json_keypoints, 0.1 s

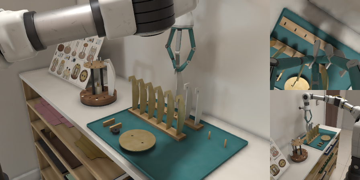R 670 -199 212, 0 0 -100, 9 -100 0, 0, tips 0 -9 199, 5 3 199, -4 3 199. Base. Camera 59 -779 478, 54 75 -39, 81 -58 -1
{"arm": {"points": [669.9, -198.8, 332.2, 669.5, -188.5, 212.2, 671.2, -208.7, 212.2], "thumb": [0.0, -8.8, 198.6], "index": [4.6, 3.5, 198.9], "middle": [-4.0, 3.2, 198.8]}, "base": [0.0, 0.0, 0.000]}

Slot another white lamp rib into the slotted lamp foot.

{"arm": {"points": [662.0, -178.9, 387.8, 659.3, -167.8, 267.8, 664.2, -191.0, 267.9], "thumb": [0.0, 3.0, 194.4], "index": [-9.3, -6.2, 192.5], "middle": [9.2, -5.7, 191.9]}, "base": [0.0, -0.1, 0.000]}
